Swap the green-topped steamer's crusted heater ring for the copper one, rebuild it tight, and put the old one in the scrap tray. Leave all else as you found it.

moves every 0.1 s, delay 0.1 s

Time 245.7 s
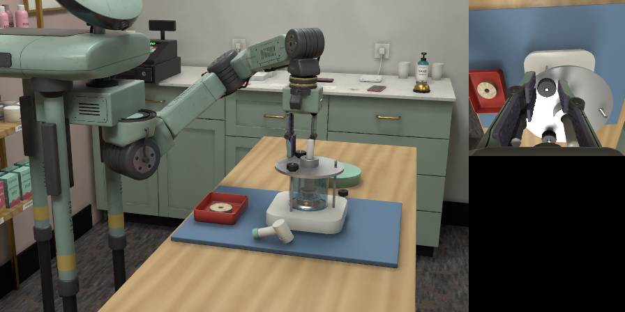C516 R540598607500600500598500479031e497564681

R500500500500443499500e500501501
R500500500500443499500e499499501
R500500500500442500500e501502501
R500500500500442500500e499500501
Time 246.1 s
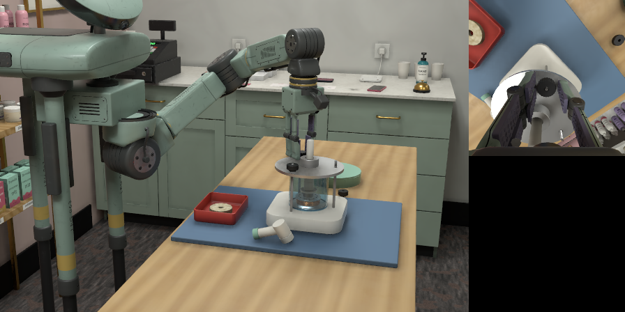C516 R540598607500600500582500557031e497563681

R500500500500442500500e498499501
R499500500500443499500e500502501
R500500500500444499500e499500501
R500500500500444500500e499499501
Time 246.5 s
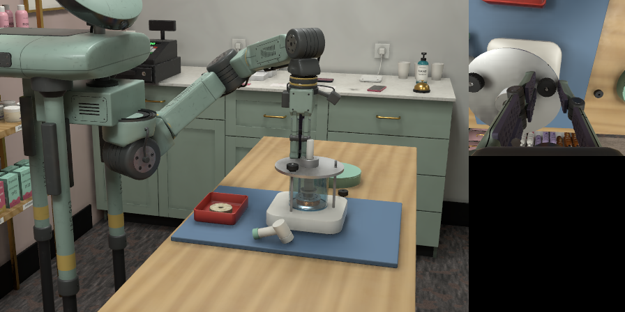C516 R540598607500600500511500599031e497564682

R500500500500443500500e501502501
R499500500500443500500e503505501
R500500500500443500500e499500501
R500500500500442499500e499499501
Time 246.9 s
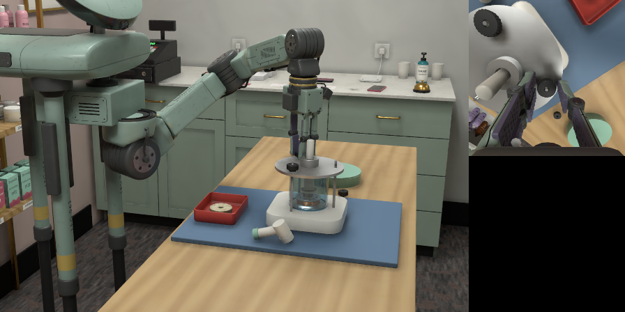C516 R540598607500600500434500575031e497564682

R500500500500446499500e496495500
R500500500500466500500
R500500500500488500500
hold
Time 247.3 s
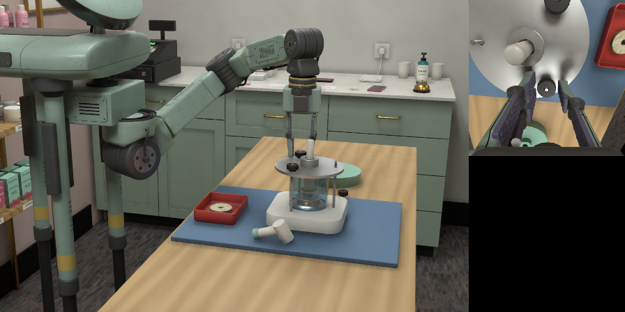C516 R540598607500600500401500515031e496562682

hold
R500500500500500500484
hold
hold
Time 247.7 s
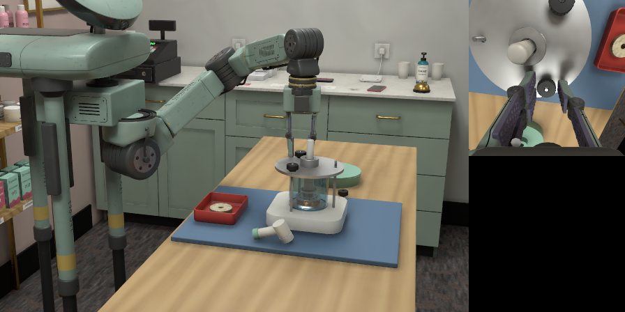C516 R540598607500600500401500513029e496562682

hold
hold
hold
hold
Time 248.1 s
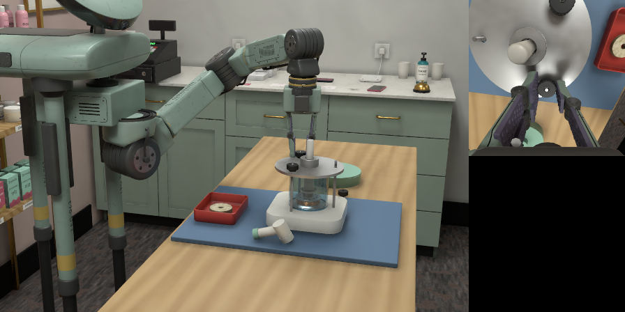C516 R540598607501600500401501513024e496562682

hold
R500499500500504500500
R500499500500523501500
R500500500500544501500
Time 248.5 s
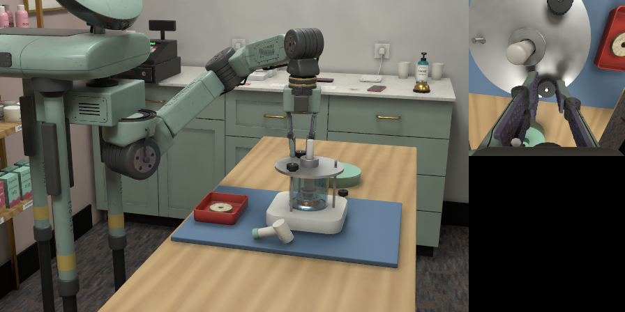C516 R540598607501600500402501519023e496562682

R500500500500554501500
R500500500500556501500
R500500500500557501500e510514498
R500500500500558501500e506507498
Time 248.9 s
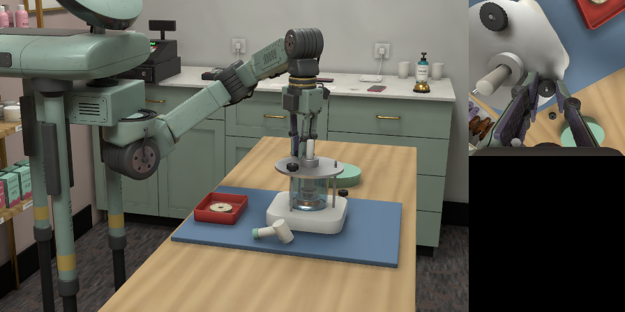C516 R540598607500600500445501583023e502571682

R500500500501556501500e502501498
R500500500501557501500e500499499
R500500500501558500500e501501499
R500500500501557500500e500499499
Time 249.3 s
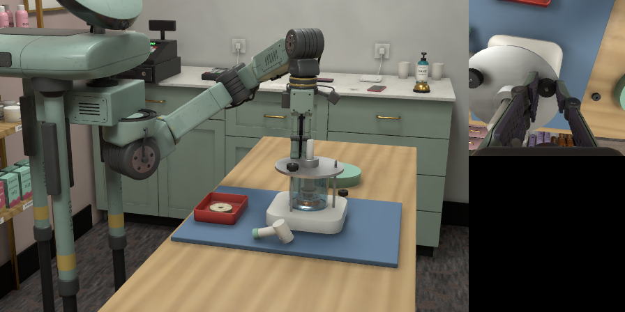C516 R540598607500600500524500597023e503573681

R500500500501557500500e501500499
R500500500501557500500e500499499
R500500500501558500500e498495499
R500500500501557500500e499497499
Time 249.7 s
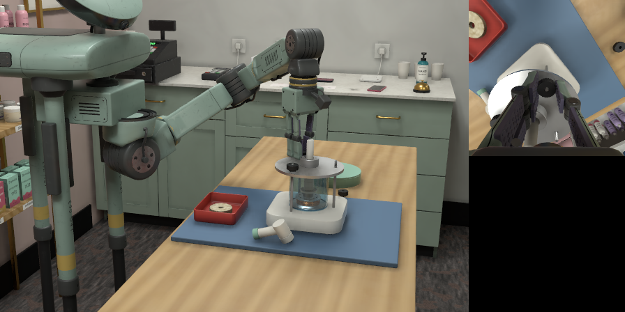C516 R540598607500600500588500547023e503573681

R500500500501557500500e500499499
R500500500501558500500e499498499
R500500500500557500500e501501499
R500500500500557500500e500499500
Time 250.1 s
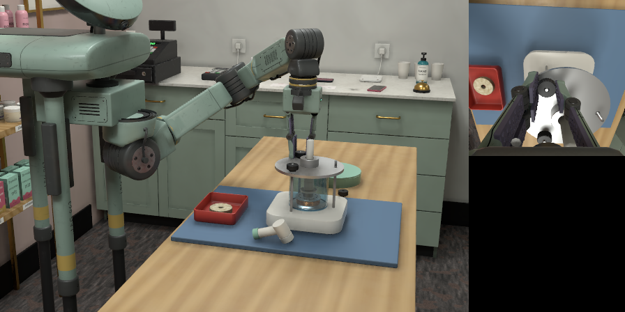C516 R540598607500600500594500466023e503572681

R500500500500558500500e501500500
R500500500501557500500e501500499
R500500500501556500500e500499499
R500500500501558501500e501501499
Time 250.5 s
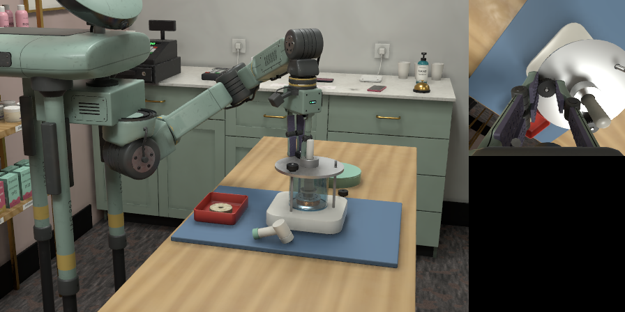C516 R540598607501600500538499407023e503573681

R500500500501558501500e500499499
R500500500501552500510e502503499
R500500500501533500507
R500500500501513500500
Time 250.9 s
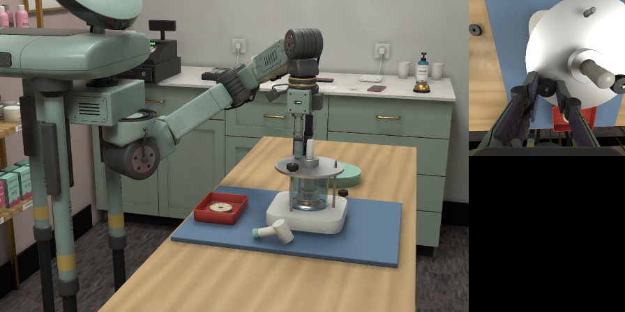C516 R540598607501600499462500408027e503573682

hold
R500500500500496500500
R500500500500477500500
R500500500500456500500
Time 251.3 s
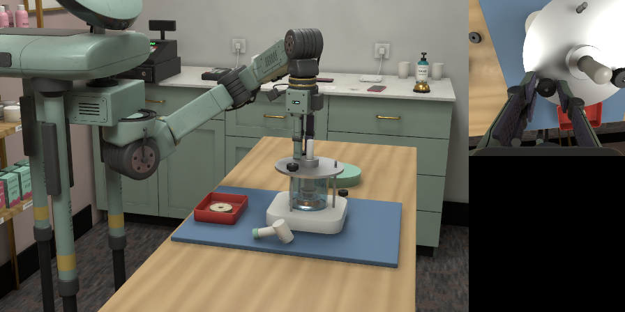C516 R540598607501600500463500407031e504574681

R500500500500446500500e484476502
R500500500500445500500
R500499500499444500500e490486500
R500499500499444499500e495494501
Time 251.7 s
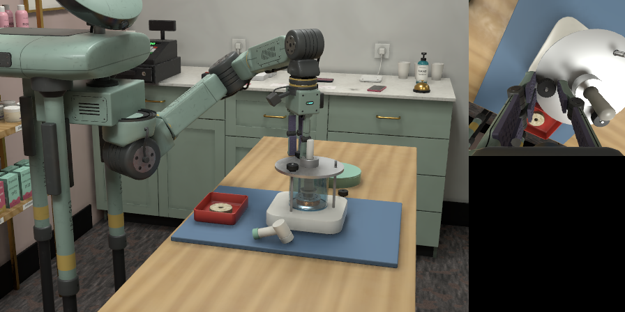C516 R540598607500600501539500408031e498565681

R501500500500445499500e499498500
R500500500500444500500e503503500
R500501500500444500500e501501500
R501500500500445500500e499499500
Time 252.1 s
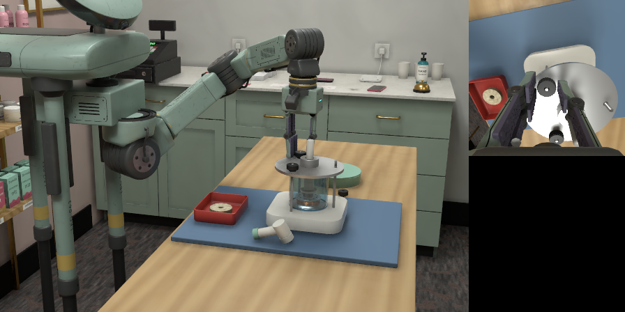C516 R540598607500600500594500466031e498564681

R500500501500444499500e501503500
R500500500500443499500e500501501
R500500500500444500500e499499500
R500499500500445500500e499499500
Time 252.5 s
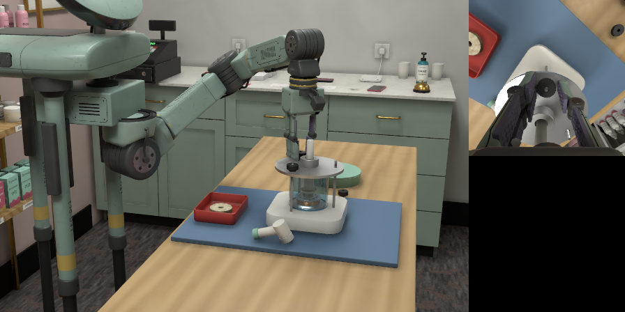C516 R540598607500600501589500546031e498564681

R500500500500444500500e499500501
R500500500500443499500e500500501
R500500500500444499500e500501502
R499500500499444500500e500501501
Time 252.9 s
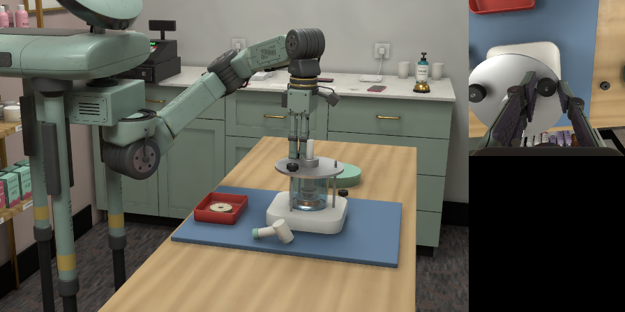C516 R540598607500600500526500596031e497564681

R500500500499445500500e500501501
R500500500500443500500e500501500
R500500500500443500500e500500500
R499500500500445500500e500500500
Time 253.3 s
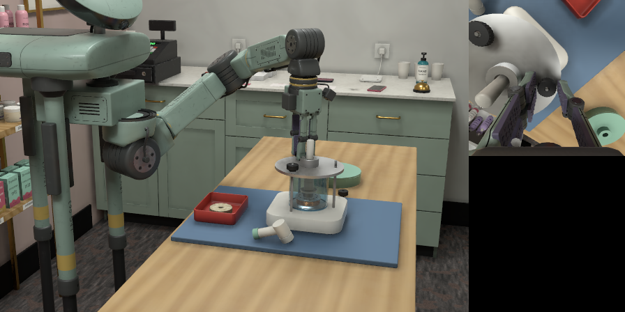C516 R540598607500600500447500585031e497564682

R499500500500444500500e500500500
R500500500500447500500e499498500
R500500500500467500500
R500500500500487500500
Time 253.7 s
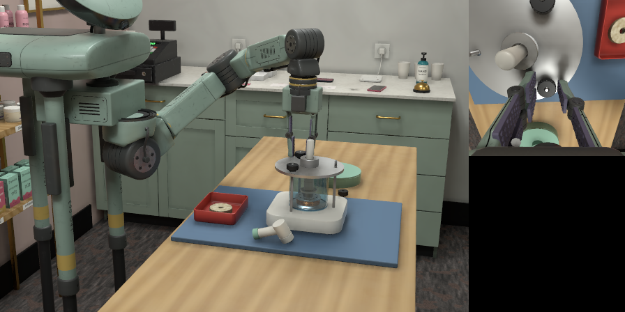C516 R540598607500600499403500525031e497564682

hold
hold
R500500500500501500484
hold
hold
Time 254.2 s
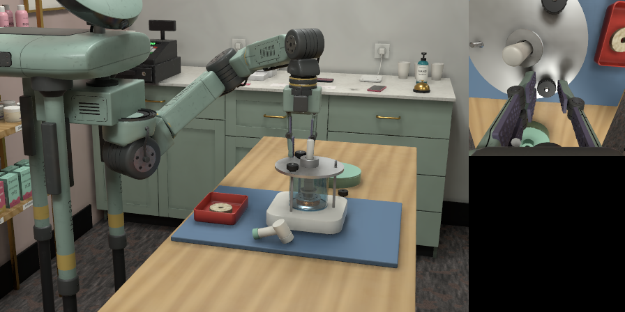C516 R540598607500600499402500521030e496563682

hold
hold
hold
hold
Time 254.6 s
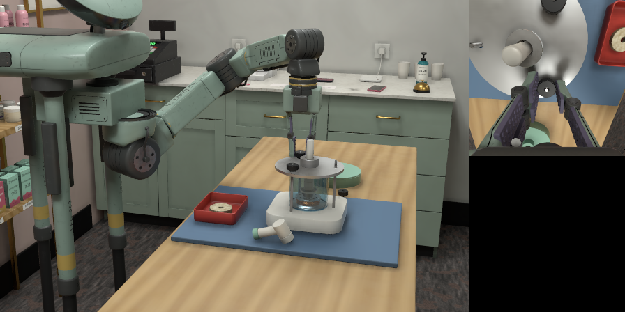C516 R540598607500600499402500521024e496563682

hold
R500500500500503500500
R500500500500522500500
R500500500500544500500
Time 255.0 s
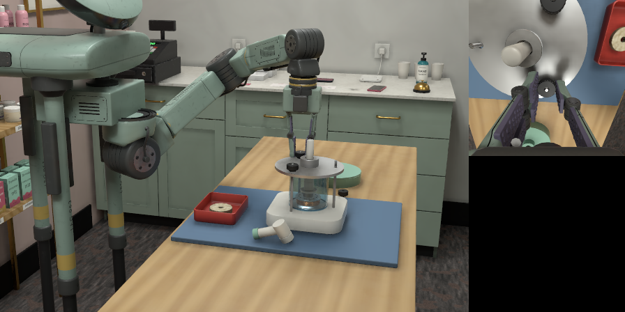C516 R540598607500600499403500522023e497563682

R500500500500554500500e517525498
R500500500500556500500
R500500500500556500500e508511498
R500500500500555500500e500499500
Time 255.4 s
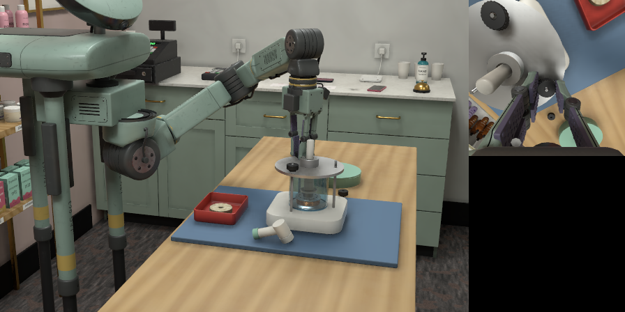C516 R540598607500600500442500581023e503572682

R500500500501556500500e501500499
R500500500501557500500e500499499
R500500500501556500500e500499499
R500500500501556500500e500499499
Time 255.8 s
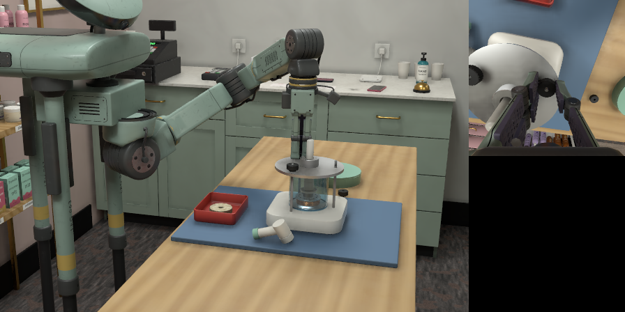C516 R540598607500600499520501598023e503573682

R500500500501555500500e500498499
R500500500501557500500e501500498
R500500500501555500500e499498499
R500500500501556500500e500499499
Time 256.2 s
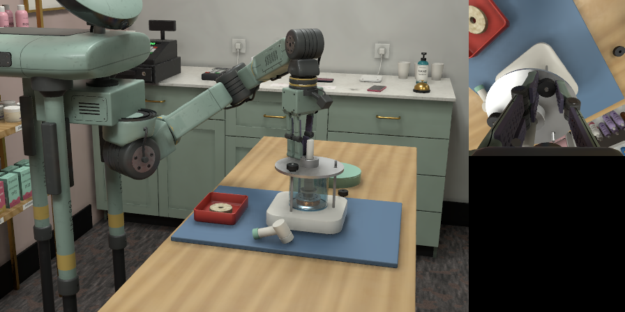C516 R540598607500600500585500552023e503573681

R500500500501556500500e500498499
R500500500501556500500e500498499
R500500500501556500500e501501499
R500500500501557500500e500500500
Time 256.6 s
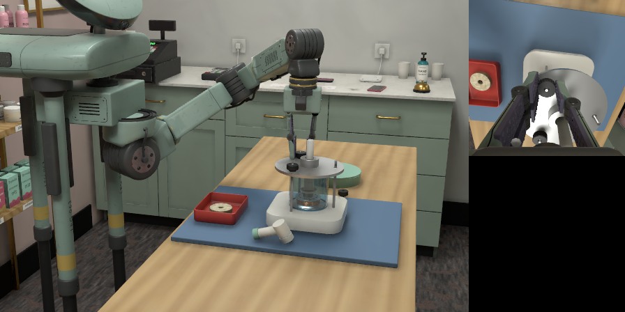C516 R540598607500600500597500474023e503572681

R500500500500557500500e500500500
R500500500501556500500e500499500
R500500500501556500500e499498500
R500501500501557501500e501501499
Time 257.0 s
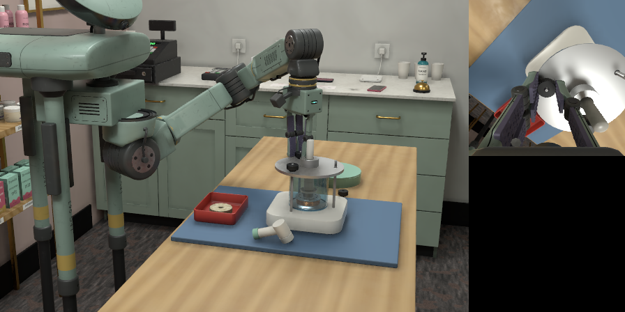C516 R540598607501600500546499411023e503573681

R500501500501557501500e500499499
R500501500500554500500e502503499
R500500500500535500500
R501500500500514500500
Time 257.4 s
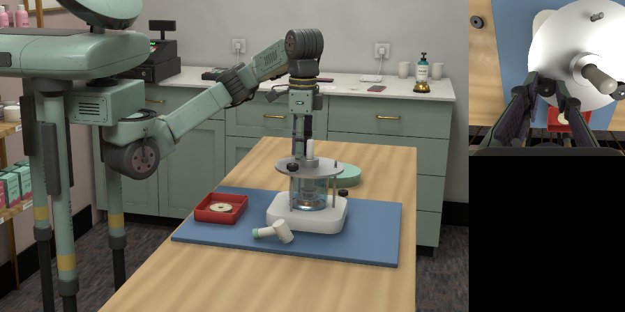C516 R540598607501600499469500405024e503573682

hold
hold
R501500500500500499510
hold
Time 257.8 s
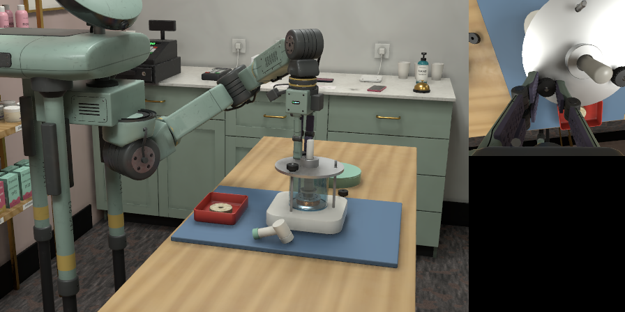C516 R540598607500600499457500410023e504574681

hold
hold
hold
hold
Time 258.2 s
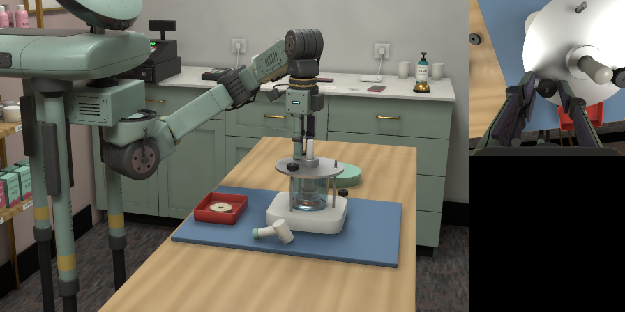C516 R540598607501600499457500409034e504574681

R500490500
R501479501500498500500
R506476507500488500500
R514482514500475500500
